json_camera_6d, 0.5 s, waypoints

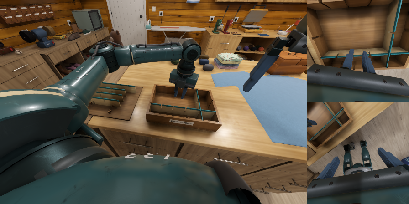R 250 -13 191, 0 70 72, 85 38 -36, 110. L 129 -34 507, 0 69 72, 89 33 -31, 24. Base. Head 32 46. Camera 457, 0 -70 -72
{"right": {"position": [0.250, -0.013, 0.191], "rotation": [0.524, -0.611, 0.593, 0.851, 0.378, -0.363], "gripper": 0.110}, "left": {"position": [0.129, -0.034, 0.507], "rotation": [0.452, -0.647, 0.614, 0.892, 0.325, -0.314], "gripper": 0.024}, "base": [0.000, 0.000, 0.000], "head": [0.551, 0.801]}

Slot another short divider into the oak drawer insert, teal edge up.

{"right": {"position": [0.250, -0.013, 0.190], "rotation": [0.524, -0.611, 0.593, 0.851, 0.377, -0.364], "gripper": 0.110}, "left": {"position": [-0.056, -0.045, 0.517], "rotation": [0.867, -0.356, 0.350, 0.499, 0.623, -0.602], "gripper": 0.024}, "base": [0.000, 0.000, 0.000], "head": [0.551, 0.801]}
